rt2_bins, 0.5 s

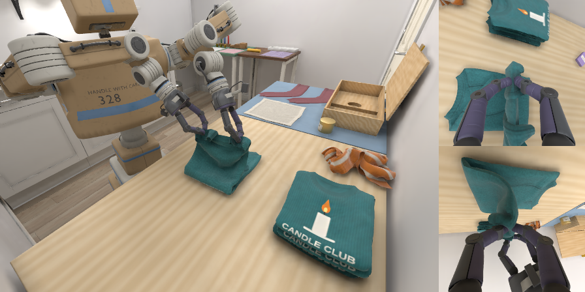R 446 111 142, 59 38 -71, -41 90 14, 0, tips 0 -11 144, 0 6 143. L 556 164 142, 60 -1 -80, 39 -87 31, 1, tips 0 11 144, 0 -6 143. Base. Camera 915 -207 468, -64 52 -57, 64 77 -1

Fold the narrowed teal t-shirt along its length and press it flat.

0 127 129 128 128 128 128 255 128 128 128 128 128 128 127 129 128 128 128 128 255 128 128 128 128 128 128 128 128 128
